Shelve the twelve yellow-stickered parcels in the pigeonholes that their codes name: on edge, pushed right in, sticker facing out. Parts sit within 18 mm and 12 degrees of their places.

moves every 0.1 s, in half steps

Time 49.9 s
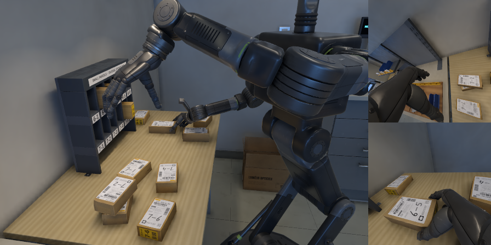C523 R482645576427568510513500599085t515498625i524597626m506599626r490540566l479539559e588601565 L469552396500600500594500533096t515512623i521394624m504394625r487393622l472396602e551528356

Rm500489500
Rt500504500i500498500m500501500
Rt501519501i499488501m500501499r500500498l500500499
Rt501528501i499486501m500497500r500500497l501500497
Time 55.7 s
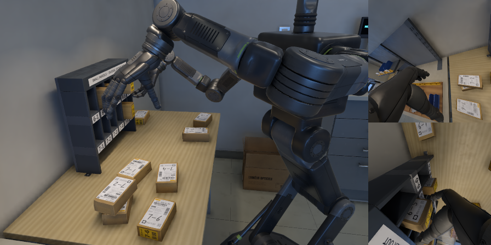C523 R439577553418503443501600503096t515486622i523604625m506606625r490541561l478540555e543593567 L469552396500600500594500533096t515512623i521394624m504394625r487393622l472396602e551528356

R584502477526472499500r500499504
R584510461536460501500r500501503l501500504
R578520445543452502500r500500502l500500502
R568530433545448506500
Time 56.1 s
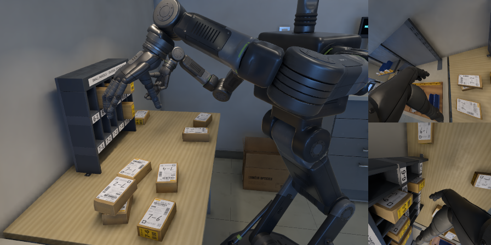C523 R456580545434518427497597526096t515488623i523605625m506607625r490540565l479539559e552593572 L469552396500600500594500533096t515512623i521394624m504394625r487393622l472396602e551528356

R559536424546448510500e531490520
R550544417544446514500
R543546414543446519500
R537548410541448523500
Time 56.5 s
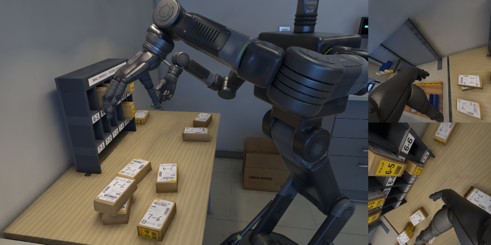C523 R467590528462538416474583550096t515488623i523605625m506607625r490540566l478539560e557592575 L469552396500600500594500533096t515512623i521394624m504394625r487393622l472396602e551528356

R532548409540450527500
R531550409536450530500
R527554412532448532500
R525558410529448537500
